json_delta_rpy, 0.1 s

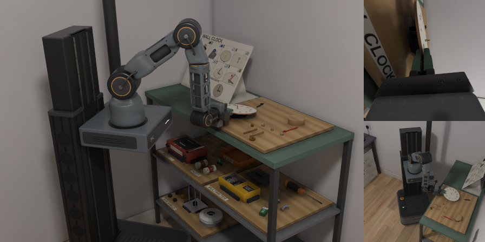R 419 229 61, 36 92 -17, 7 16 98, 4. Base. Camera 793 -1488 765, -30 87 -39, 95 31 -4

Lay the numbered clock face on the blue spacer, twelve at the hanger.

{"arm": {"position": {"x": -0.3, "y": 0.1, "z": 0.0}, "rotation": {"roll": -0.2, "pitch": -0.1, "yaw": 0.0}, "grip": 0.46}}
